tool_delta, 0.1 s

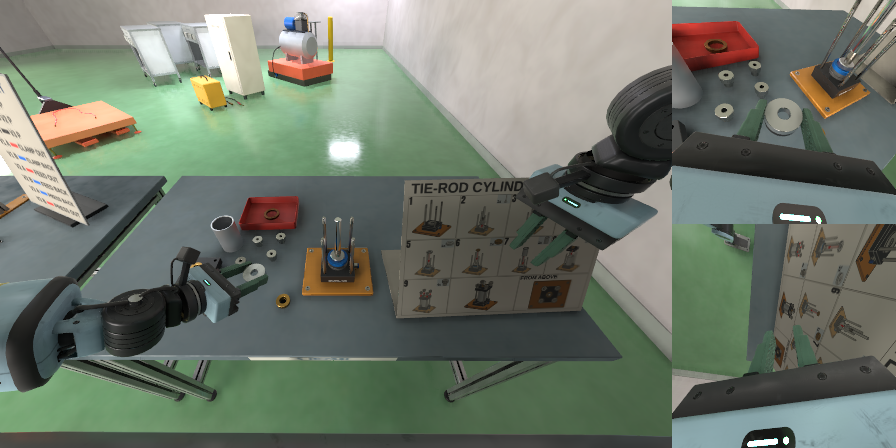R 311 283 225, -1 100 1, -43 -1 90, 26. L -185 436 278, 54 47 70, 79 1 -61, 47. Base. Head 0 45. Camera 503, 0 71 71, 100 0 0

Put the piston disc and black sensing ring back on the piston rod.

R500500500 L543529498496500502494 B500500500
